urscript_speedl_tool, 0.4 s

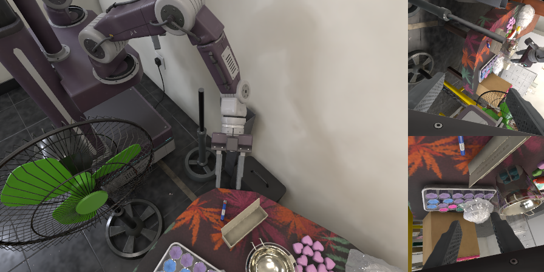R 67 658 269, -7 61 -79, 100 0 -9, 46. L -172 579 823, 25 49 -83, 34 -85 -40, 96. Camera 869, 0 84 55, 100 0 0

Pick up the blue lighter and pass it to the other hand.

speedl(in_tool([0.071, -0.001, 0.053, 0.00, 0.00, 0.00]), a=5) # right
rq_move(148) # right
speedl(in_tool([0.015, -0.076, 0.043, 0.00, 0.00, 0.00]), a=5) # left
rq_move(32) # left
